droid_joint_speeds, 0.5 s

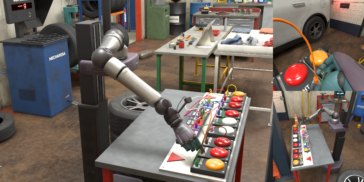R joints 73 94 57 71 37 -15 -56, 637 -380 70, 53 31 -79, 51 -86 0, 14, tips 15 27 124, 15 66 125, 6 45 72, -10 41 64, -21 39 59. Torso joints 878. Base. Camera 877 -1640 764, -37 87 -33, 92 38 -2

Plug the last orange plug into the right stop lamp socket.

[0.00, -0.01, -0.01, 0.00, 0.01, 0.00, 0.00, 0.89, 0.001, 0.006, 0.001, 0.001, -0.005, 0.000, 0.001, -0.002, 0.003, 0.000, -0.002, 0.003, 0.000, 0.000, 0.000, -0.001, 0.000, 0.000, 0.000]
